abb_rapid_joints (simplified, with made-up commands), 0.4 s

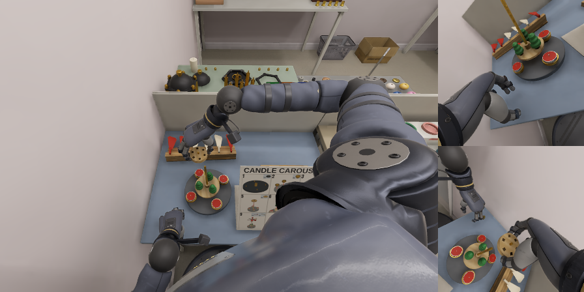R joints 49 65 -68 120 81 -50 -22, 417 -179 1050, 0 0 -100, 35 94 0, 51, tips 15 14 124, 24 80 125, 6 80 125, -10 42 56, -22 41 51. L joints -9 15 -51 109 -17 -60 33, 308 -12 849, 0 0 -100, -91 42 0, 44, tips 15 -17 125, 24 -76 126, 6 -76 125, -10 -40 66, -22 -39 59. Torso joints 875. Base. Head -35 55. Camera 108 -42 1575, 46 -33 -82, -58 -81 0
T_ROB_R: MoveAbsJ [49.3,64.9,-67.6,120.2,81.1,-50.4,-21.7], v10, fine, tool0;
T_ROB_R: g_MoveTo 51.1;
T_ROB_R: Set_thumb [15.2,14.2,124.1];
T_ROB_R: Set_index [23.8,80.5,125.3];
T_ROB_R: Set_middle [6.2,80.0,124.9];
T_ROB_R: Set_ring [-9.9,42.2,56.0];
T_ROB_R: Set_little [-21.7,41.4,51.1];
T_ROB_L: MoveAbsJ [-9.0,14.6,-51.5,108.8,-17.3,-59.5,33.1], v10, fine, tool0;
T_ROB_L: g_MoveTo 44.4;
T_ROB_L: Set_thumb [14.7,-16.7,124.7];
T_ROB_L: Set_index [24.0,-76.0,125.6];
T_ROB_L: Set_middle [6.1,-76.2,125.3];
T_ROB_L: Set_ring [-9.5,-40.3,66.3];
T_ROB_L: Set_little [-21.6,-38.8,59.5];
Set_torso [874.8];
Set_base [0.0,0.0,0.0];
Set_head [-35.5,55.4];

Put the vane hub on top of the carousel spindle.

T_ROB_R: MoveAbsJ [46.9,67.6,-68.1,123.6,79.0,-48.1,-20.5], v60, fine, tool0;
T_ROB_R: g_MoveTo 36.4;
T_ROB_R: Set_thumb [16.1,31.6,121.4];
T_ROB_R: Set_index [23.0,71.4,124.1];
T_ROB_R: Set_middle [6.1,70.9,123.1];
T_ROB_R: Set_ring [-10.0,42.1,56.1];
T_ROB_R: Set_little [-21.0,40.5,51.8];
T_ROB_L: MoveAbsJ [-8.9,14.6,-51.5,108.7,-17.2,-59.5,33.1], v10, fine, tool0;
T_ROB_L: g_MoveTo 44.7;
T_ROB_L: Set_thumb [14.6,-16.8,124.7];
T_ROB_L: Set_index [24.0,-75.9,125.6];
T_ROB_L: Set_middle [6.1,-76.8,125.5];
T_ROB_L: Set_ring [-9.6,-40.2,65.6];
T_ROB_L: Set_little [-21.5,-38.8,59.6];
Set_head [-35.4,55.4];
